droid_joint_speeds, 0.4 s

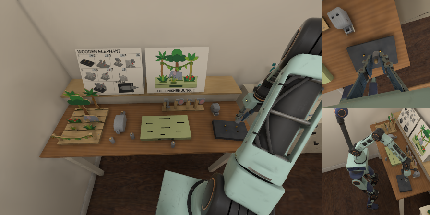R joints 15 42 -12 96 12 44 -42, 511 -212 126, 0 1 -100, 15 -99 -1, 22. Torso joints 415. Base. Camera -6 153 745, 61 15 -78, 24 -97 0

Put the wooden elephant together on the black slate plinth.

[0.08, 0.09, 0.02, -0.06, 0.01, -0.03, -0.07, 0.94, 0.000, 0.000, 0.000, 0.000]
